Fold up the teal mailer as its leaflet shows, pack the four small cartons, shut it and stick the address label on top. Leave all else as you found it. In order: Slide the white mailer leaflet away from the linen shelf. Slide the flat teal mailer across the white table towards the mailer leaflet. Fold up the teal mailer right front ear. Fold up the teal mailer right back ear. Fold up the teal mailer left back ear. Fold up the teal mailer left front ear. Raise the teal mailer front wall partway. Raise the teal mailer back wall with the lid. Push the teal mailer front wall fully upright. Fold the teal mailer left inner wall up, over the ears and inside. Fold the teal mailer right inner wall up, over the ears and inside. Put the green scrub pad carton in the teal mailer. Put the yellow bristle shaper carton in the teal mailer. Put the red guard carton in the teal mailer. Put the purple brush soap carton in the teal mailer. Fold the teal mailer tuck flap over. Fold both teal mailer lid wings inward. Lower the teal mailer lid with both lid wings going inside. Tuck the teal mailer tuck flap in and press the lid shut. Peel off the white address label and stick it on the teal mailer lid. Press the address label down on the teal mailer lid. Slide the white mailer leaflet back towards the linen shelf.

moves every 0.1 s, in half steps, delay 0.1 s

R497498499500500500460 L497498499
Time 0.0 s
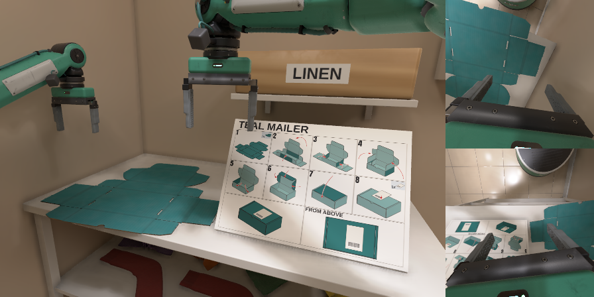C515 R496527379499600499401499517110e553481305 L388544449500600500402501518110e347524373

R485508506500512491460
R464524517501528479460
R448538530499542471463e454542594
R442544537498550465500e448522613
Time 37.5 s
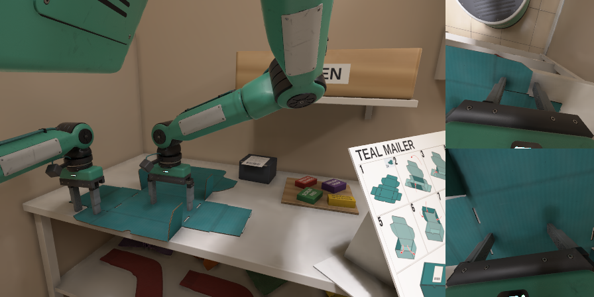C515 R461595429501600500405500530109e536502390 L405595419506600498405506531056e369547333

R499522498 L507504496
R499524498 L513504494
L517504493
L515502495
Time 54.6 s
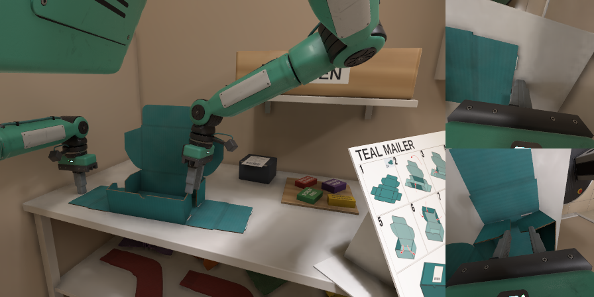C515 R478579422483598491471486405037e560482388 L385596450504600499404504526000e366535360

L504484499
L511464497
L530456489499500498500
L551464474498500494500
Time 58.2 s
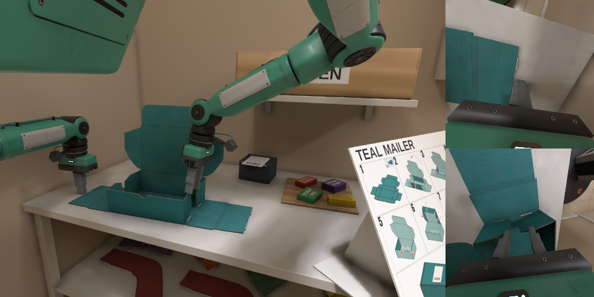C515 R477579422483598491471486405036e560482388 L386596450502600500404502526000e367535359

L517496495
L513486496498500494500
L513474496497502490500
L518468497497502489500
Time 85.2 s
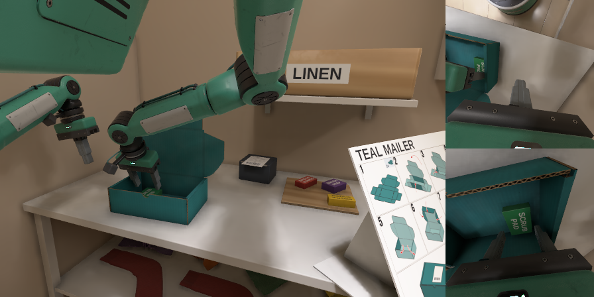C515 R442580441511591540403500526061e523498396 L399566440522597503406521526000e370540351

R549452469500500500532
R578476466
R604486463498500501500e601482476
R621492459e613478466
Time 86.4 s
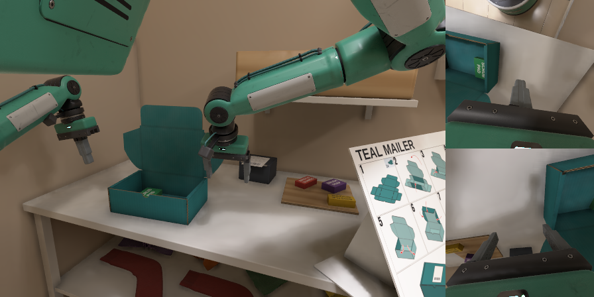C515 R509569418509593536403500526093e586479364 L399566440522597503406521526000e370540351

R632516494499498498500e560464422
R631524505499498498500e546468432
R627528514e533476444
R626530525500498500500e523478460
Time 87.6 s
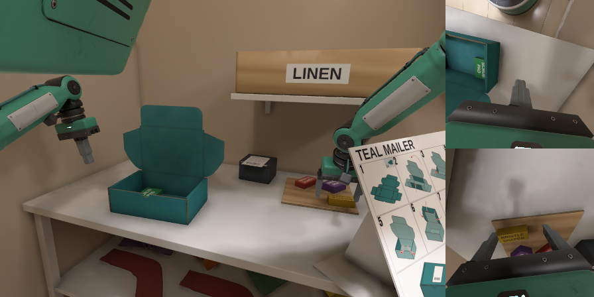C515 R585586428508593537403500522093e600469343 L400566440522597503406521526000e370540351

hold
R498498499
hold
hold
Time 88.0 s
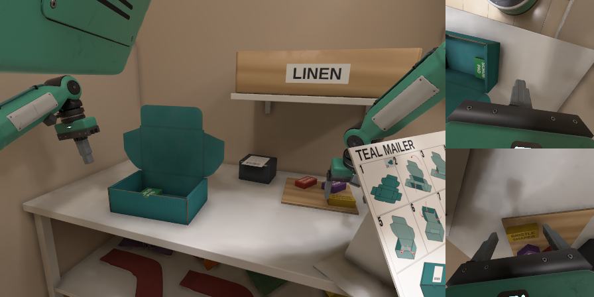C515 R588586428508593537403500522093e600469343 L399566440522597503406521526000e370540351

hold
R495496497
hold
R495498497
R497498497
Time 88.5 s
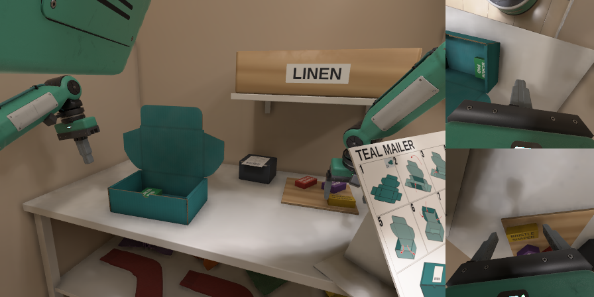C515 R588587428509593537403500522093e600469343 L399566440522597503406521526000e370540351

hold
hold
R500512513
R502524527
R504524534
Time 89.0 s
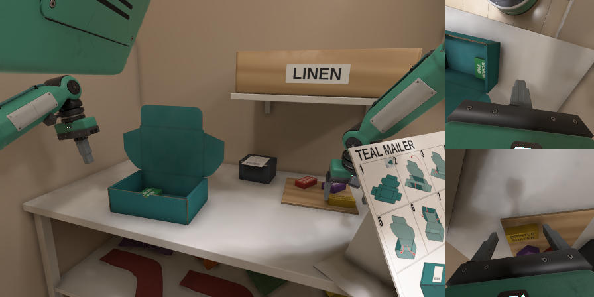C515 R588589430508593537403500522093e598471346 L399566439522597503406521526000e370540351

R505514530500500500497
R503506516
R499500504500500500497
hold
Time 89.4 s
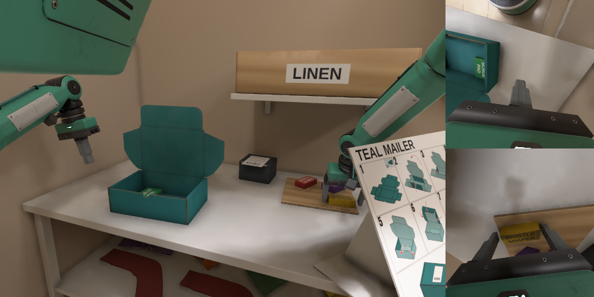C515 R589592435508593536403500522087e596473350 L399566440522597503406521526000e370541351

R499494498500500500497
hold
R498498499502500499497
R498498499
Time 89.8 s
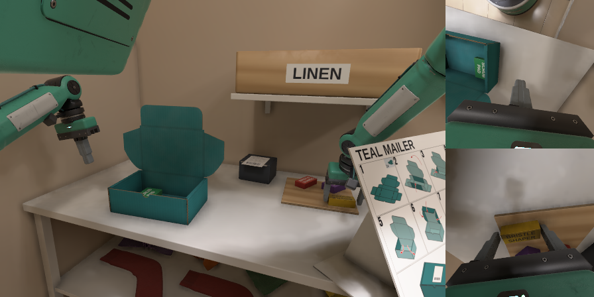C515 R589592435508593537403500522081e596473350 L399566440522597503406521526000e370540351

R497496497500500500497
hold
R499498498500500500497
R499498498
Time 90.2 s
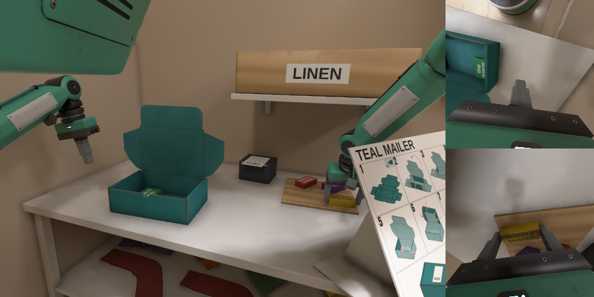C515 R589592435508593537403500522075e596473350 L399566440522597503406521526000e370540351

R498498499500500500497
hold
R496494495
R493482483
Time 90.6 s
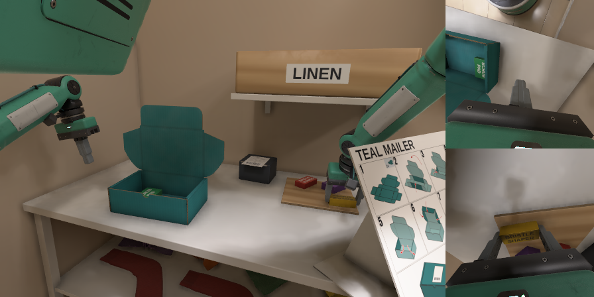C515 R589592435508593536403500522074e596473350 L399566440522597503406521526000e370540351

R482470474
R450464473
R418464477e505488494
R395466477
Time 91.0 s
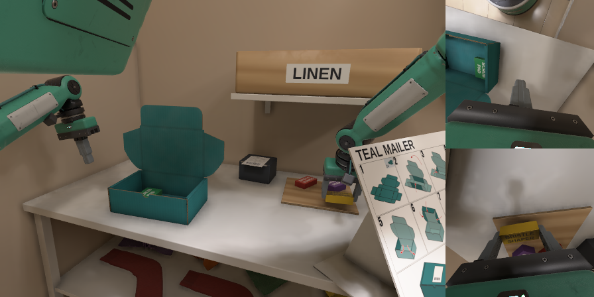C515 R579585430508593537403500522074e599470345 L399566439522597503406521526000e370540351

R388468473
R390468454
R395466435500502500500
R395464433500504500500e499502502
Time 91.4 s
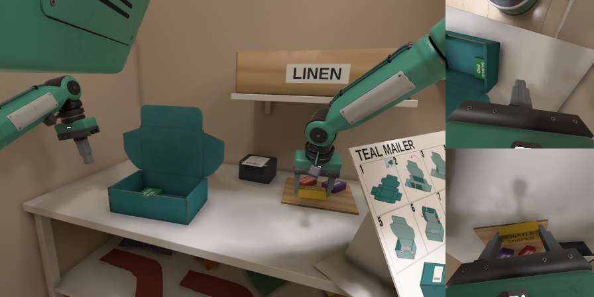C515 R557579421509593536403500523074e599470343 L399566440522597503406521526000e370540351

R387466442e491508519
R378468455500502500500e481520535
R378470463500502500500e471528548
R374472471500502500500e462534561
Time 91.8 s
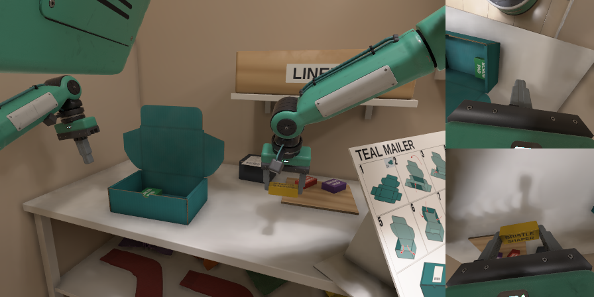C515 R532572411510593536403500525074e596473349 L399566440522597503406521526000e370540351

R372474478500502500500e452540571
R371482493e437546582
R371488507e423544590
R370494520e410544591
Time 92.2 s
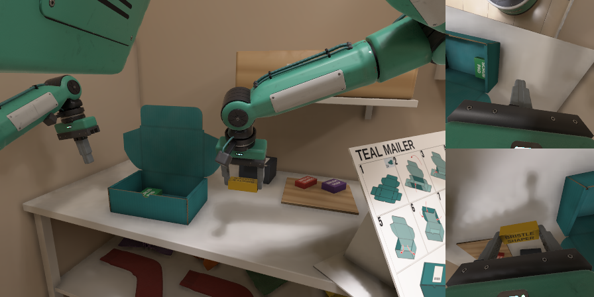C515 R506568409510593536403500526074e583482366 L399566440522597503406521526000e370540351

R371496528501500502500e401540588
R371498530e396540579
R374500532e392538570
R375500529e387532563
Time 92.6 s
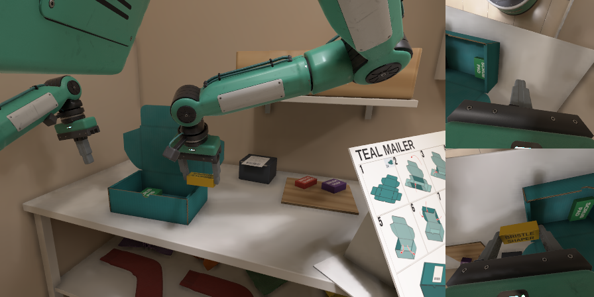C515 R478568415510593536404500526074e562491383 L399566440522597503406521526000e370540351

R379500530500500500500e387526555
R399502524e403520539
R420504520e425516527
R452516514
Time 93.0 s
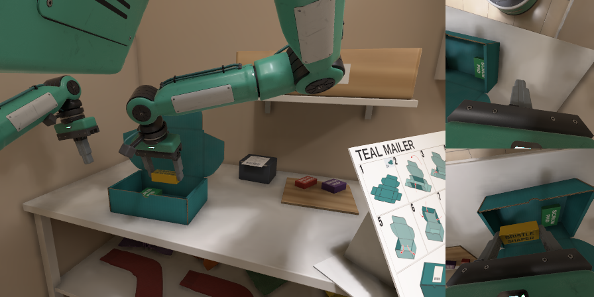C515 R456569421510593536404500526074e541495392 L399566440522597503406521526000e370540351

R476526509
R493520504
R498506501
hold
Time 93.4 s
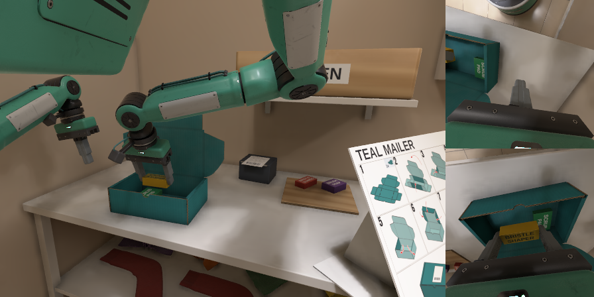C515 R453573423510593536403500526074e537498392 L399566440522597503406521526000e370541351

hold
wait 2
R504498499
hold
hold
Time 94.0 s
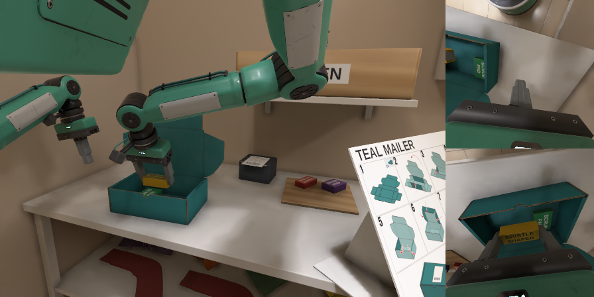C515 R453573423510593536403500526074e538498392 L399566440522597503406521526000e370541351

hold
R501518498
R501540498
R501556498e487524491
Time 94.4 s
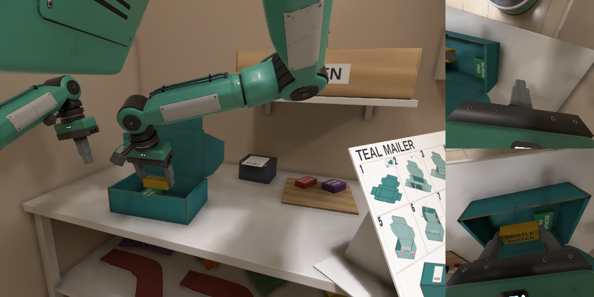C515 R454577423510593536403500526074e537500391 L399566440522597503406521526000e370541351

R499558498e485522492
R499554498
R499544498
R501536498
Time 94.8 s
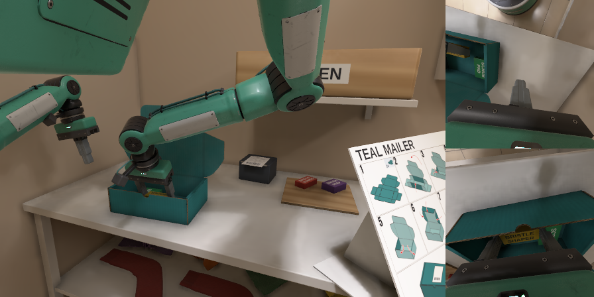C515 R453589423510593536404500526074e534505389 L399566440522597503406521526000e370541351

R501530498500500500507
R501516498
R499500498
R499472498
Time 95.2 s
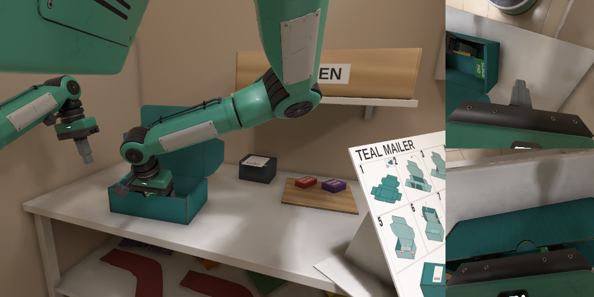C515 R453592423510593536403500526081e533507388 L399566440522597503406521526000e370541351

R501444498e512472513
R511416497e526458517
R523402493e540452515
R536422487e547460505
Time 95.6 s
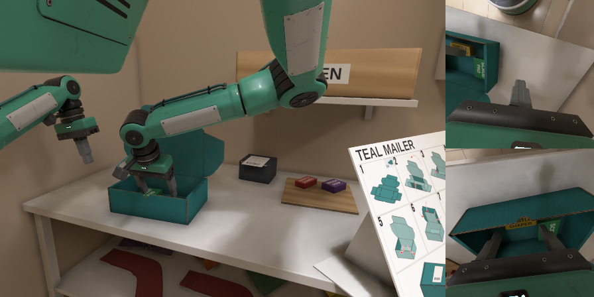C515 R456578422510593536403500526081e539499390 L399566440522597503406521526000e370540351

R548448486502500499497e551470495
R575472484510502497500e563478481
R601484482519504492497e578482468
R618490483526506490500e584484458
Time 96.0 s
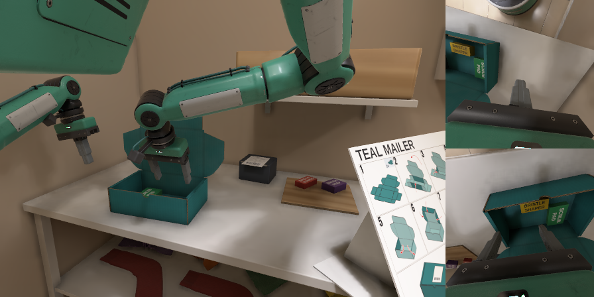C515 R471570419513590543404500527075e553494387 L399566440522597503406521526000e370540351

R623494484528508489497e584486452
R624494488528508489500e582484446
R625496494526510490497e578482441
R626498502521514494500e574476440
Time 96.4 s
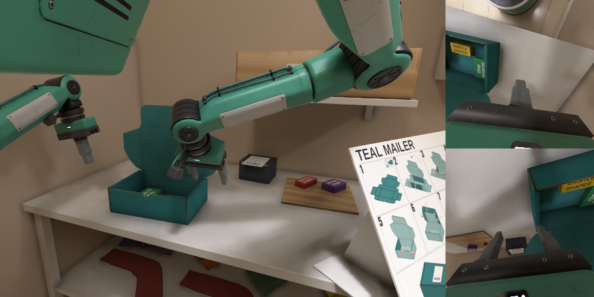C515 R497569417521578558406501533069e571490375 L399566440522597503406521526000e370540351

R622502509514518498497e567472444
R616514526506526498500e544480460
R611528544502536499497e523490479
R599538560500540500500
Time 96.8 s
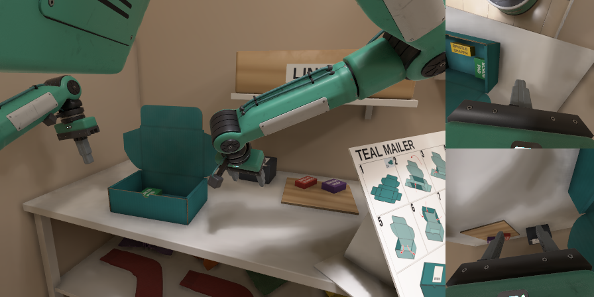C515 R523573423533574558414499551063e582486366 L399566439522597503406521526000e370540351

R592542569499540498497
R584542577499536498500
R577540583500528500500e472514525
R573536589500522500500e467510531
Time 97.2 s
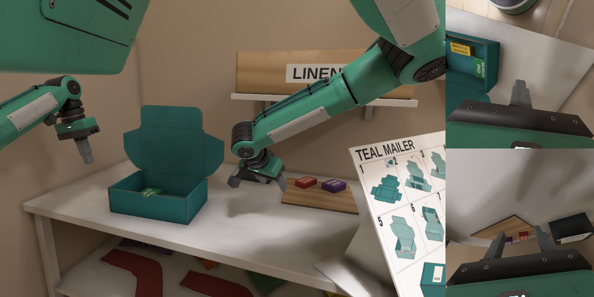C515 R541582440548574547430500571060e578489368 L399566440522597503406521526000e370540351

R571532590500514500500e465512531
R574526586500506500500e472510525
R574516574e479506519
R562508554
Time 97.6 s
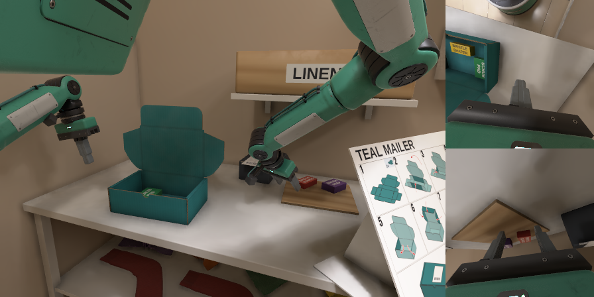C515 R558588458551574543435500576060e573490373 L399566440522597503406521526000e370540351

R543502533
R521500515
hold
hold
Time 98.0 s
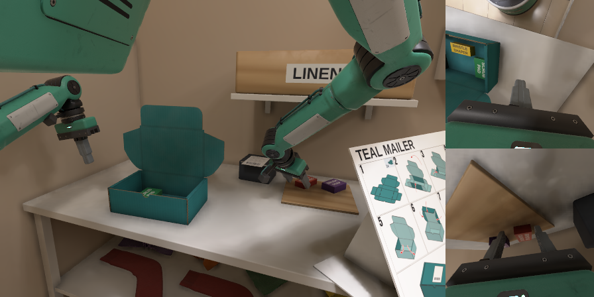C515 R564589463550574544435500576060e572491374 L399566440522597503406521526000e370540350

hold
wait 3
R497496497
hold
R498496499
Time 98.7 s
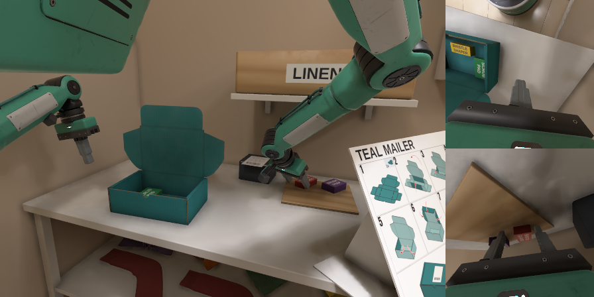C515 R564589463550574544434500575060e572491374 L399566440522597503406521526000e370540351

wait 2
R512498511500500500497
R527498527
R538500537
R540502536
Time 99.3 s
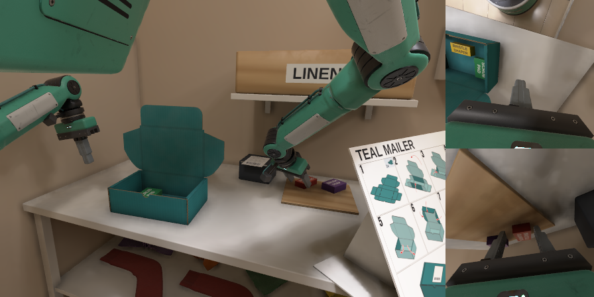C515 R567589467550574544435500576057e570491375 L399566440522597503406521526000e370540351

R536504531
R525504522502500499497
R511502509
R504498501500500500497
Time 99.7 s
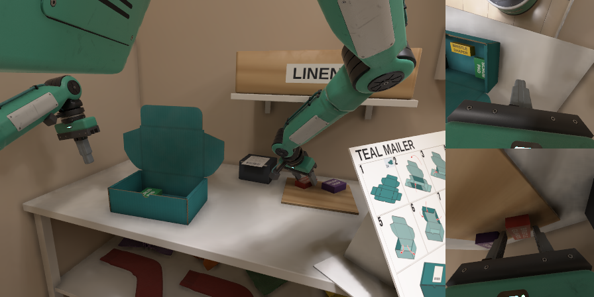C515 R574591473550574544434500576054e567493377 L399566440522597503406521526000e370540350

hold
R498496499500500500497
hold
R499496498499500498497
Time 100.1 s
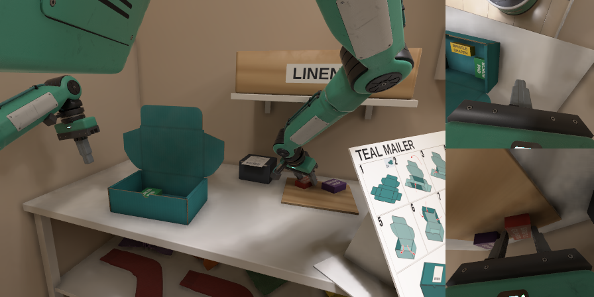C515 R574591474550575544434500575048e567493377 L399566440522597503406521526000e370540350

hold
R497496497500500500497
R497496497
R499496498502500499497
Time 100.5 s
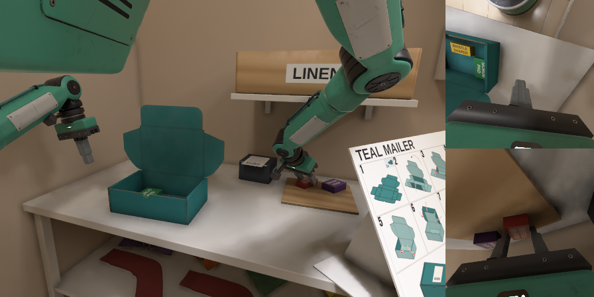C515 R574591474550575544434500575042e567493377 L399566440522597503406521526000e370540350

Re494498508
R499498496500500500497
hold
R494496495
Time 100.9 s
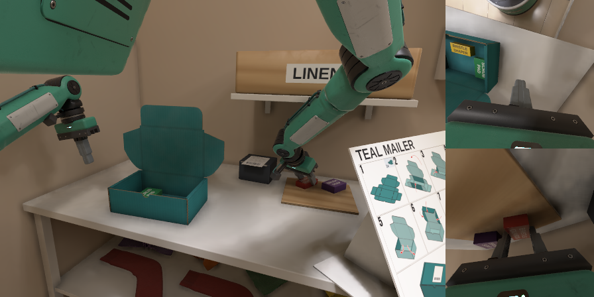C515 R575591474551574544434500575039e567492378 L399566440522597503406521526000e370541351

R483486486
R469476474
R444474454
R420482436
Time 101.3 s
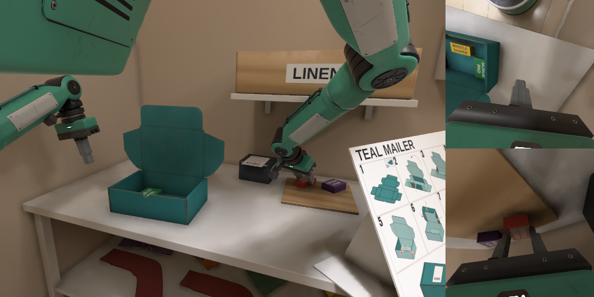C515 R570588470550574544434500575039e571490375 L399566440522597503406521526000e370541351

R406488422e512496490
R404488416500498500500e510498491
R409480410500490500500e516496485
R416472406500482500500e526492475
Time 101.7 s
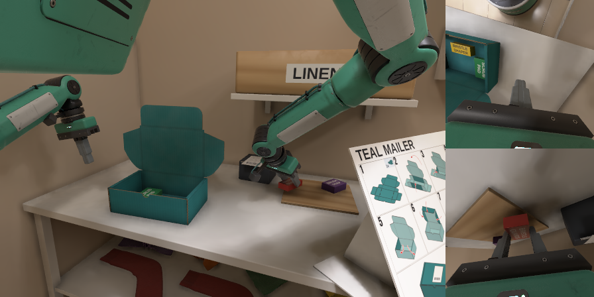C515 R551585453550574545433500574039e576489371 L399566440522597503406521526000e370540351

R421462405500468500500e535482471
R419456405500458500500e538478468
R415452411500454500500e531480472
R407454419500456500500e518486484
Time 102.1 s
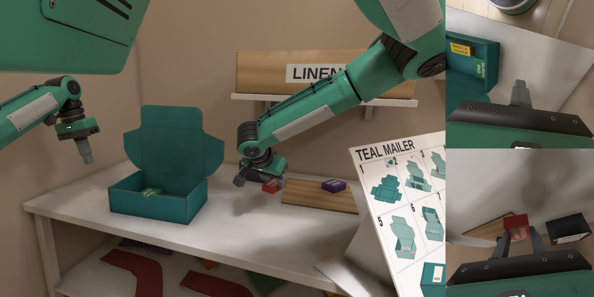C515 R535577434537574556417500556039e583485365 L399566440522597503406521526000e370541351

R398456430499458498500e502496499
R392460445499462498500e486504517
R389474473500474500500e463516538
R392486501500486500500e439526556
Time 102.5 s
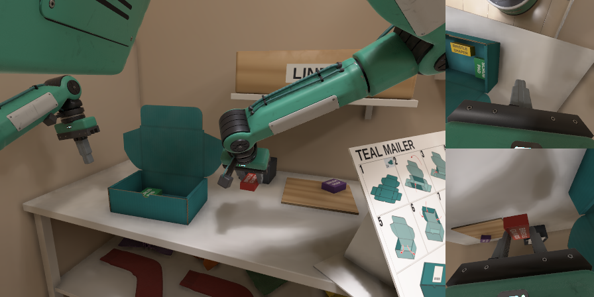C515 R513569420520574564405500530039e581485367 L399566440522597503406521526000e370541351

R384496524e418536568
R379498536e403538573
R376500539e395536569
R377498541e391532562
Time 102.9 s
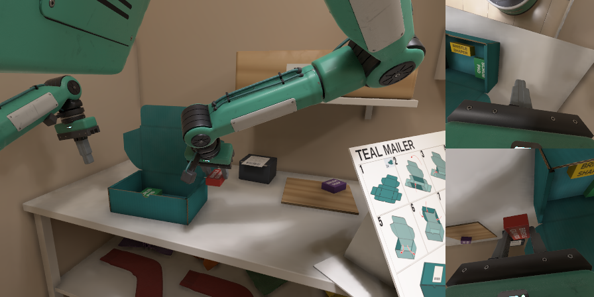C515 R489568426518574564404500526039e562493382 L399566440522597503406521526000e370541351

R377500543e389528554
R383500543e390522545
R401502538e405516533
R426504531501500502500e427512522
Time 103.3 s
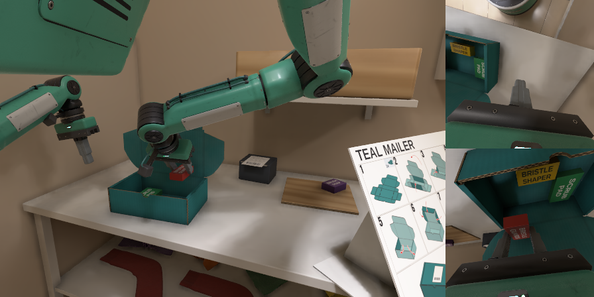C515 R464568435518574564404501526039e539498391 L399566440522597503406521526000e370540351

R454516520
R477526513
R491520505
hold
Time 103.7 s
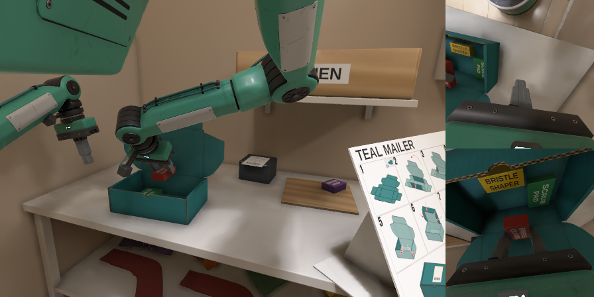C515 R454573440518574564404500527039e532500392 L399566440522597503406521526000e370541351

R501498498
hold
hold
hold
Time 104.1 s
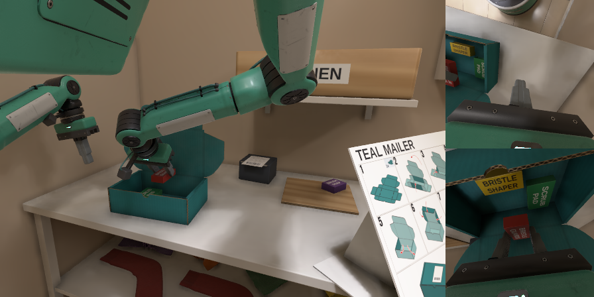C515 R454573440517574565404500526039e532500392 L399566440522597503406521526000e370541351

hold
R502498499
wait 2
R501498498
hold
R501508498
R502528501
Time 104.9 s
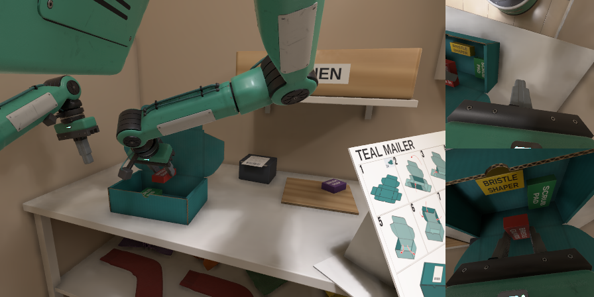C515 R455574440517574565404500526039e532501392 L399566440522597503406521526000e370541351

R503546503e488518493
R505558503e483522491
R502556501e483522491
R501546498
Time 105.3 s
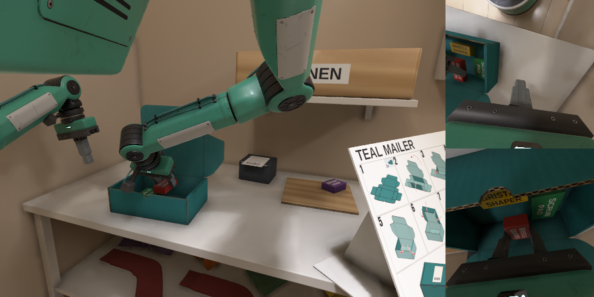C515 R455585441518574565404500526039e529505390 L399566440522597503406521526000e370540351

R501538496
R501532498
R501524498500500500507
hold
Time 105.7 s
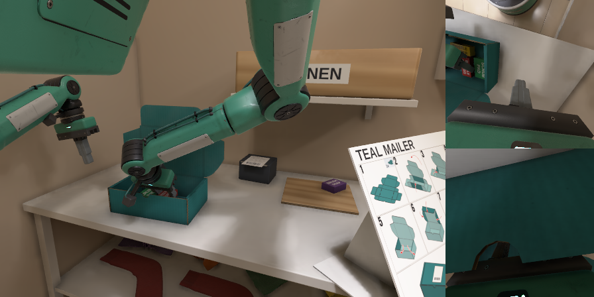C515 R456592441518574565404500526046e527509388 L399566440522597503406521526000e370541351

R499500498
hold
R499484498
R500458500e510478512
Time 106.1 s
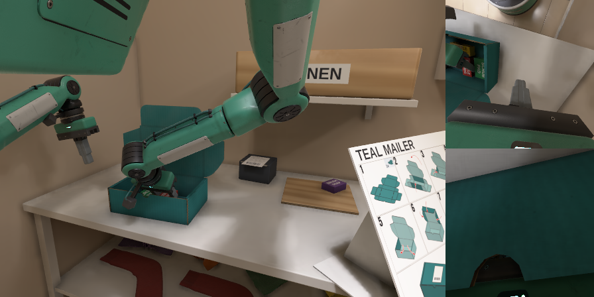C515 R455592441518574565404500526046e528509388 L399566440522597503406521526000e370541351

R503430491e522466516
R511410474e536462514
R520416461e544468508
R532436461e546474501
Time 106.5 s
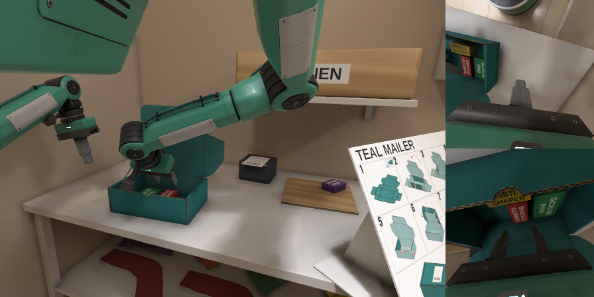C515 R457575436517574565403500526046e535501391 L399566440522597503406521526000e370541351

R554462463500502500523e555480490
R582478461500504500500e575482478
R607488460502506499500e592480466
R620492460502508499500e598476458
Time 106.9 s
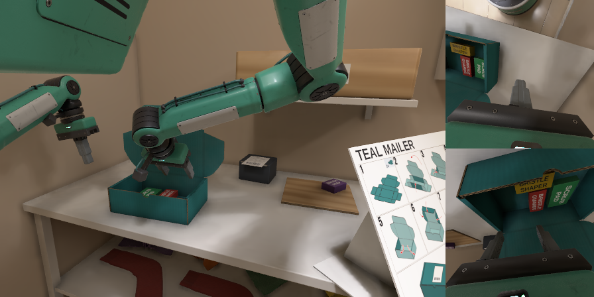C515 R473570428519574564404500528069e551497386 L399566440522597503406521526000e370541351

R623492459499510498500e598474450
R624494461499512498500e596472444
R623496463500512500500e590470440
R625498465500514500500e587466434
